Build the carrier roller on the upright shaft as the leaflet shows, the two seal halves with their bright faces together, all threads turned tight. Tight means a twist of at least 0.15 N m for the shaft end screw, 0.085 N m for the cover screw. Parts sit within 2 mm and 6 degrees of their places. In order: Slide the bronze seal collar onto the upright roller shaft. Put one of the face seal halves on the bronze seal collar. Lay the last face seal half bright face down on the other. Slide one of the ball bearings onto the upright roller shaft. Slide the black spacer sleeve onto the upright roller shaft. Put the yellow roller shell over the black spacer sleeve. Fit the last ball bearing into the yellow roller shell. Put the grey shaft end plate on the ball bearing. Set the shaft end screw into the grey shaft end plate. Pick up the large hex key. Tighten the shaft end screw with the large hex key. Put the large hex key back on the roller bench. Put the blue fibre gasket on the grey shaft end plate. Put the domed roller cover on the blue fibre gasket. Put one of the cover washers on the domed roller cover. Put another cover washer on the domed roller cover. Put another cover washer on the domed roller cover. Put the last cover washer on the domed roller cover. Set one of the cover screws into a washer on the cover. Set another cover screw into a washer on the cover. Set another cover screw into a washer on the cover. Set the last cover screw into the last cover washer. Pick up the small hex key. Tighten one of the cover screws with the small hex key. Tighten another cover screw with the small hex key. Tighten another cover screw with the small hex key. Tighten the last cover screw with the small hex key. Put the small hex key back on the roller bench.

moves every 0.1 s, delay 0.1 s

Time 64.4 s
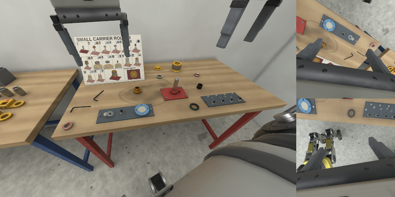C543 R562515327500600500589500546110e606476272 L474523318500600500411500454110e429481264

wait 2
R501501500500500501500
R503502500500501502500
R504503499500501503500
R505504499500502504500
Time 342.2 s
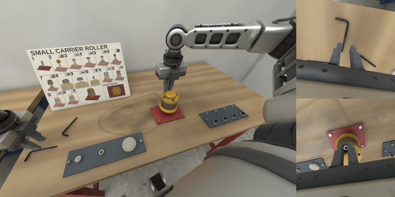C543 R525569342500600500596500527015e594511320 L402591288500600500479500598022e380521221

R500486500
R508484502
R522494506
R537503509
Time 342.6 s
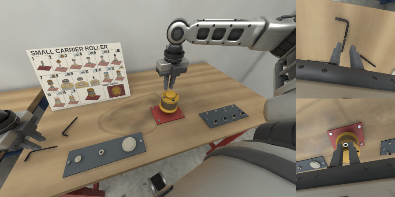C543 R528565343500600500596500527015e597511318 L402591288500600500479500598022e380521221

R549509508
R555512504
R556515500
R555517497
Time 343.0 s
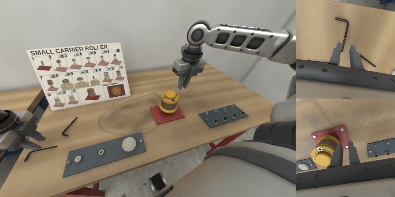C543 R549569345500600500596500527015e611521305 L402591288500600500479500598022e380521221

R554518493
R553519490500500500503
R553520488e517529457
R553521487
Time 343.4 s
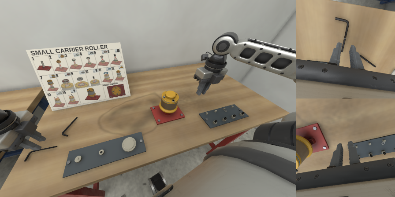C543 R572577342500600500596500527018e621532287 L402591288500600500479500598022e380521221

R551522487
R551521487
R549519488
R541516490e501511474
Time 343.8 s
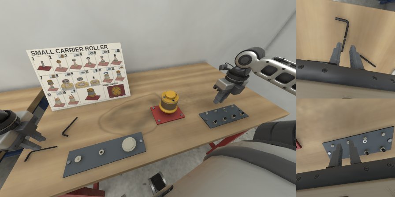C543 R595586337499600500596500527018e625540270 L402591288500600500479500598022e380521221

R530512493e500508483
R518507496e500504491
R507503498
hold
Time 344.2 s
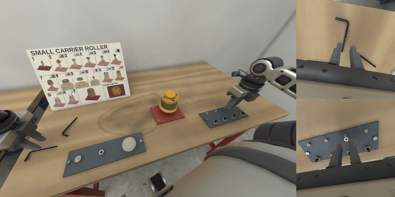C543 R606590334500600500596500527018e625542265 L402591288500600500479500598022e380521221

hold
hold
R500509500
R500517500
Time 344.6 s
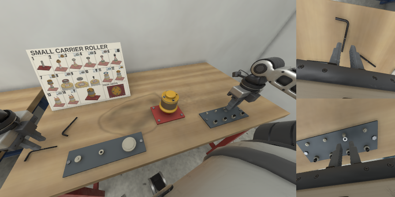C543 R606591334500600500596500527018e625542265 L402591288500600500479500598022e380521221

R500519500
R500515500
R500509500
hold
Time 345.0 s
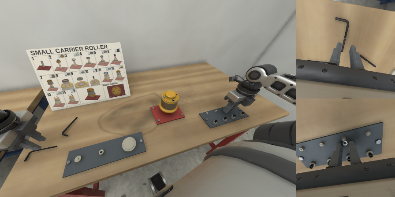C543 R606598334500600500596500527018e625542264 L402591288500600500479500598022e380521221

hold
R500500501499500500497
hold
R500500500500500499497
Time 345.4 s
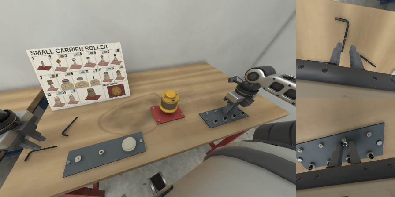C543 R606598334500600499596500527015e625542265 L402591288500600500479500598022e380521221

R500500499501500500497
R500501500500500500500
R500501500500500500497
hold
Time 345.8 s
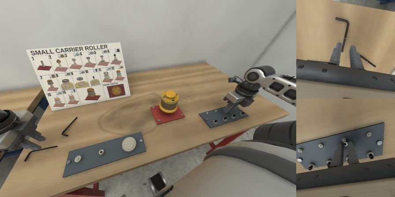C543 R606598334500600500596500527012e625542265 L402591288500600500479500598022e380521221

hold
hold
hold
R500494500e499503500
R498487500500499500500e499503501
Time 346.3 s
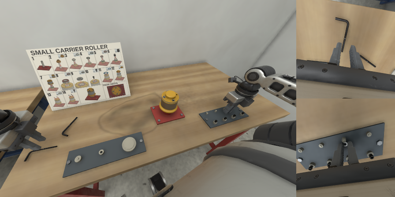C544 R606597334500600500596500527012e625542265 L402591288500600500479500598022e380521221

R486482501500491500500
R471480501500481500500
R458477502500473500500
R451474502499469500500e498491528
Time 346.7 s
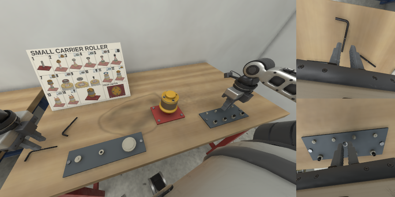C543 R595589335500600500587499550012e625540269 L402591288500600500479500598022e380521221

R448473502499466500500
R447473502500465500500
R446475502500465500500
R445476502500465501500
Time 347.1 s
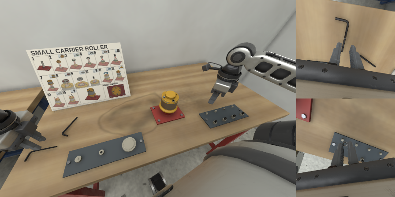C543 R572577335501600500551499586012e622533285 L402591288500600500479500598022e380521221

R445477502500465501500
R445478502500465501500
R446481502499465500500
R450483502499468500500
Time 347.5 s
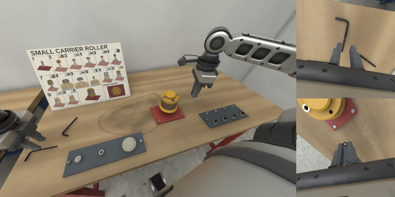C543 R548568336501600500500500600012e612521304 L402591288500600500479500598022e380521221

R461487501500475501500e474476527
R474491501500483501500
R487495501500492501500
hold
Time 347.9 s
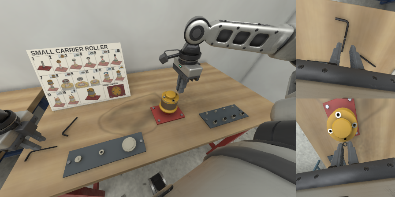C543 R536564336501600500473500596012e604514313 L402591288500600500479500598022e380521221

hold
hold
hold
R501506500
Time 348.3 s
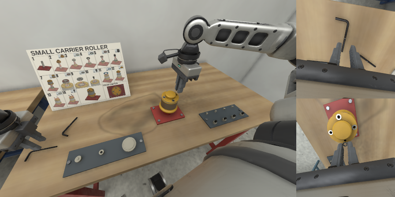C543 R536564336500600500473500596012e604514313 L402591288500600500479500598022e380521221

R501512500
R501513500500499500500
R500509500
R500506500
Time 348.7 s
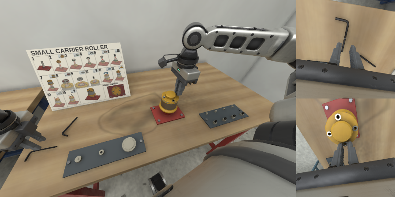C543 R536568336500600500472500596012e604515312 L402591288500600500479500598022e380521221

R501504500
hold
R500501500
hold
hold
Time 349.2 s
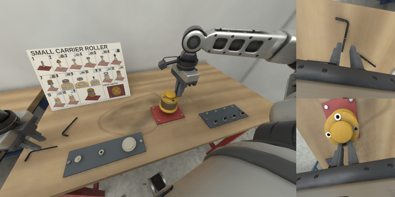C543 R536569336500600500472500596012e604516312 L402591288500600500479500598022e380521221

R500500500500500500503
hold
R500498500
R500490500
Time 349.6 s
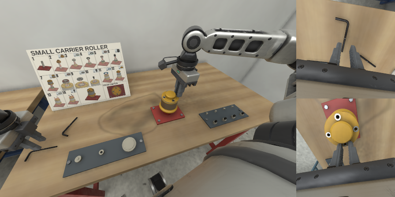C543 R536569336500600500472500596015e604516312 L402591288500600500479500598022e380521221

R502484499
R514494494
R529509488500500500503
R542520482
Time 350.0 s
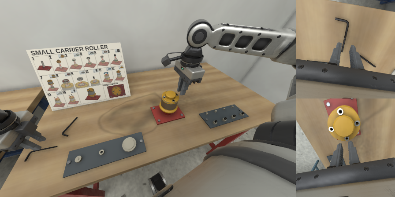C543 R543567334500600500472500596018e610519307 L402591288500600500479500598022e380521221

R549525479
R551526477
R551526477e523537438
R550525478e516535435
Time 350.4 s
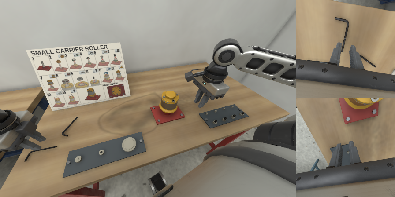C543 R564578324500600500472500596018e623534283 L402591288500600500479500598022e380521221

R547524479e508528437
R537519483e504512450
R525512489e502498469
R513506495
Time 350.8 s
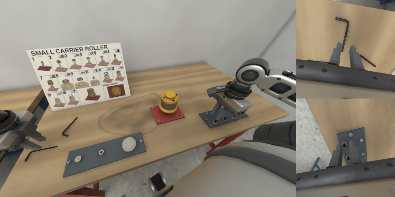C543 R580586317500600500472500596018e625540262 L402591288500600500479500598022e380521221

hold
hold
hold
R499508501
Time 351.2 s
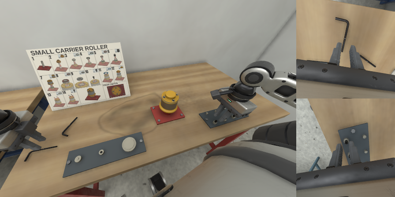C543 R581587317500600500472500596018e625540260 L402591288500600500479500598022e380521221

R499517501
R500519501
R500516500
R500509500
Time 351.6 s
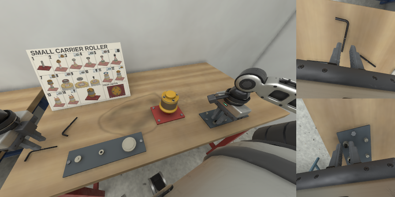C543 R581594317500600500472500596018e626539261 L402591288500600500479500598022e380521221

hold
hold
R500500500500500500482
hold
hold
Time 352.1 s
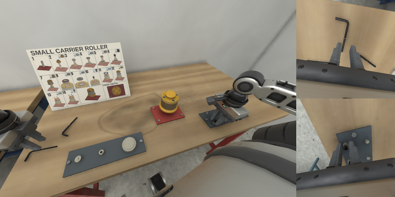C543 R581595317500600500472500596009e626539261 L402591288500600500479500598022e380521221

hold
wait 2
R500489500e499504500
R498479500500498500500e499504502
R487475501500485500500e500497514
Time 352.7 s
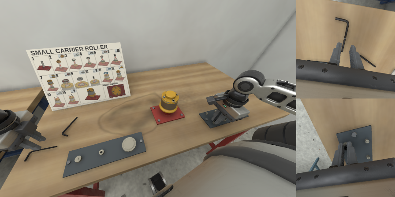C544 R581592317500600500472500596009e625540261 L402591288500600500479500598022e380521221

R474476501500470500500e500493526
R466475502500461500500e498492536
R463473502500458500500
R460473503499456500500
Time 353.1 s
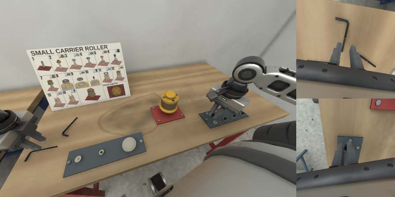C543 R570581318500600501433500574009e624536275 L402591288500600500479500598022e380521221

R458473504499456500500
R455473506500457501500
R452473508500458501500
R449476511500462501500
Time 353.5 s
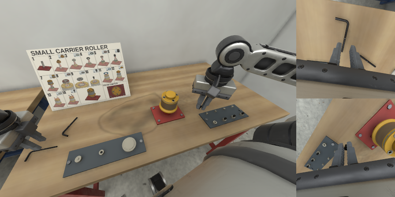C543 R551569320500600501402500518009e616524299 L402591288500600500479500598022e380521221

R450480513499468501500
R461487512500477500500e467475534
R473492509500486500500
R487496505500494501500
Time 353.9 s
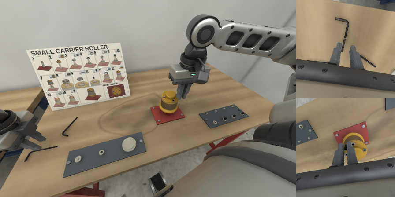C544 R532561324501600500403501475009e602514314 L402591288500600500479500598022e380521221

R496499502
hold
hold
R500505500
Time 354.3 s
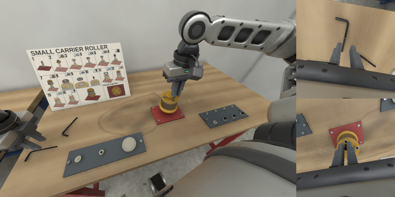C543 R530561325499600500404499472009e601513315 L402591288500600500479500598022e380521221

R500510499
R500511499
R500509499
R500506500
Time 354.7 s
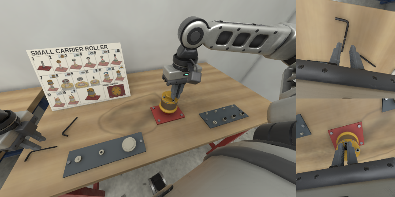C543 R530564325500600500404499473009e601515315 L402591288500600500479500598022e380521221

R500504500
R500502501
R501501501
hold
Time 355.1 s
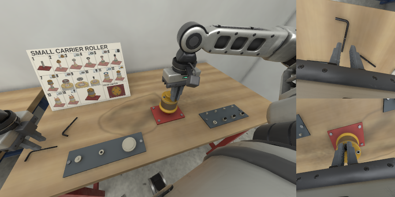C543 R530566325500600500404500473009e602515315 L402591288500600500479500598022e380521221

hold
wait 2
R500501500501500499500
R500502500
R500504500
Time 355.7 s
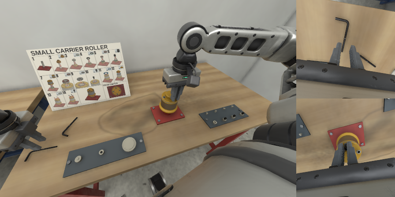C543 R530566325500600501404501473009e601515315 L402591288500600500479500598022e380521221

R500506500
R500506500
R500504500
R500500500
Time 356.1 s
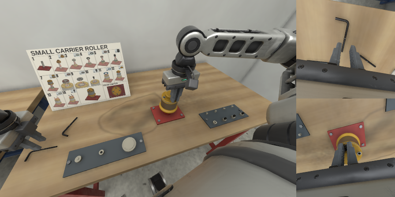C543 R530568325500600501404501473009e601516315 L402591288500600500479500598022e380521221

hold
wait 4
R500500500500500500510
R500500500500500500505
R500499500
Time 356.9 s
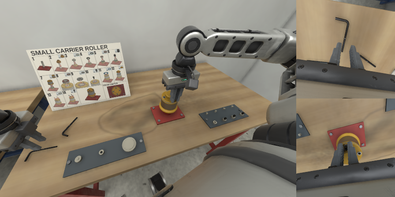C543 R530568325500600501404501473016e601516315 L402591288500600500479500598022e380521221

R500492500
R502487500500501500500
R517494498500506500500
R535505497499512500500
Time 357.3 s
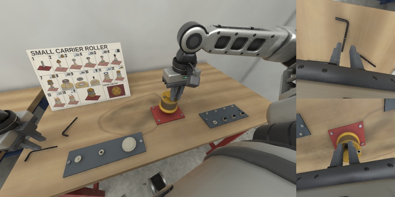C543 R531565325500600501403501474014e604516313 L402591288500600500479500598022e380521221

R549512496499517500500
R557516495500520500500
R560518494500521500500
R560519494500521500503e526531436
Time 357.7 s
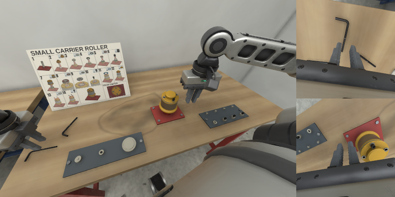C544 R553570323500600500400500500014e620528291 L402591288500600500479500598022e380521221

R560521495500521499500e519529436
R559523495500521499500
R557524495500520499500e506508446
R553523496500518500500
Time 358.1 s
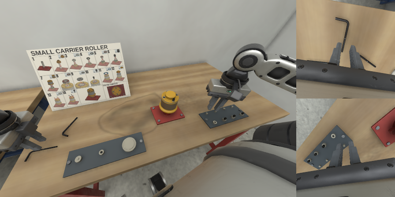C543 R578580321499600500405500531017e626537265 L402591288500600500479500598022e380521221

R542519497500514500500
R529513498500510499503
R514506499500505499500
R504502500
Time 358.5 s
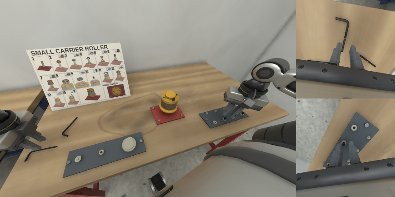C543 R594587320500600500413500548017e626537255 L402591288500600500479500598022e380521221

hold
hold
hold
hold
R500509501500508500500
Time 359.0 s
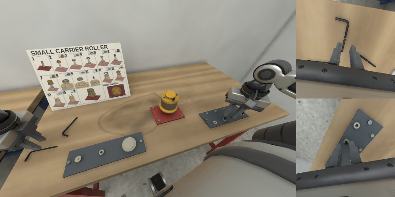C543 R595587320500600500413500549020e626537255 L402591288500600500479500598022e380521221

R499517501500516500500e499505501
R500519501500513500500
R500515501501507500500
R500509500
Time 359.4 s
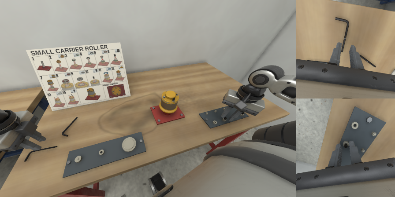C543 R595593320500600500422500562020e625538255 L402591288500600500479500598022e380521221

hold
hold
R500500500500500500480
hold
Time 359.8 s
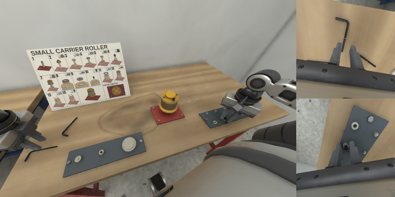C543 R595595320500600500423499563020e625538255 L402591288500600500479500598022e380521221

hold
hold
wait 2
R500489500
R498479500
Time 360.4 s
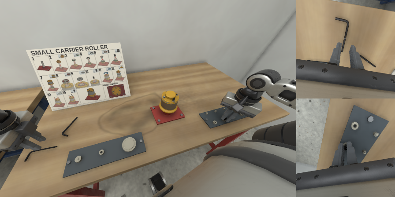C543 R595594320500600500423500563009e626538255 L402591288500600500479500598022e380521221

R487477502500503500500
R474479504499506500500e501499522
R462476506499509500500e500498534
R455472507500510500500e498493543
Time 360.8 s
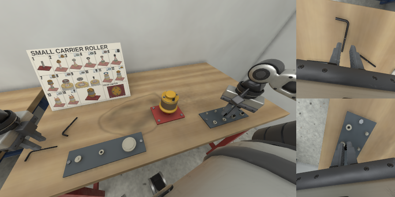C543 R587585321500600500427500568009e626537263 L402591288500600500479500598022e380521221

R453469507500511500500
R452469507500511500500
R452470507500511500500
R451471508500512501500
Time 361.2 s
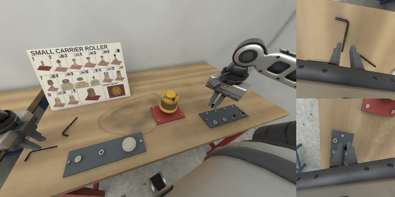C543 R567571324501600500438500578009e622530285 L402591288500600500479500598022e380521221

R451472508500512501500
R449475508500512501500
R447480508500513500500
R446486508500513500500e460473544
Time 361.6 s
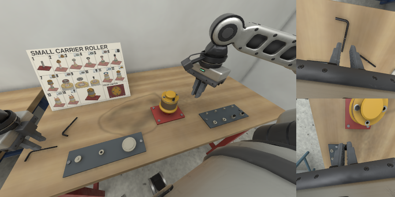C543 R545560327500600500453500588009e609519308 L402591288500600500479500598022e380521221

R447497508500512501500e460475536
R451505507500511501500e462483530
R463509506500509501500
R476509504501506501500
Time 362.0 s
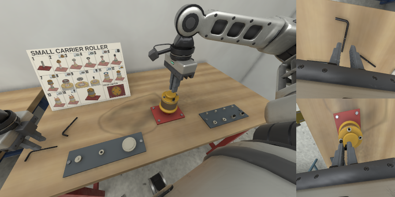C543 R523559330501600499469501595009e593512321 L402591288500600500479500598022e380521221

R489506502
R497502501500501500500
hold
hold
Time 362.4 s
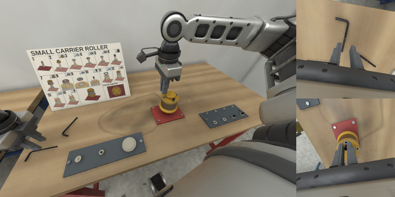C543 R519561331500600500473500596009e590512323 L402591288500600500479500598022e380521221

R500505499
R501509499
R501510500
R500508500
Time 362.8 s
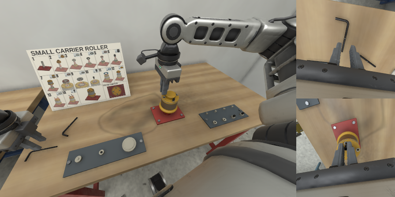C543 R519563331500600500473500596009e591513323 L402591288500600500479500598022e380521221

R500505500
R500502500
hold
hold
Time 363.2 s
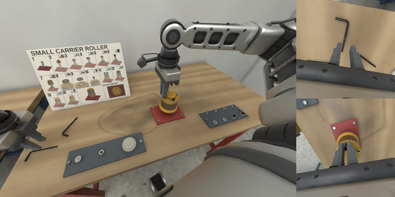C543 R519565331500600500473500596009e591513323 L402591288500600500479500598022e380521221

R500501500
R500503500
R500505500
R500506500
R500506500
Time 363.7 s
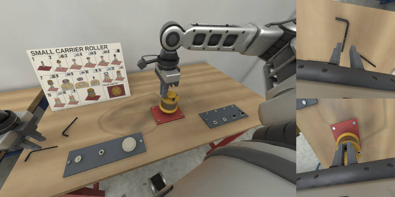C543 R519567331500600500473500596009e591514323 L402591288500600500479500598022e380521221

R500506500
R500505500
R500500500
hold
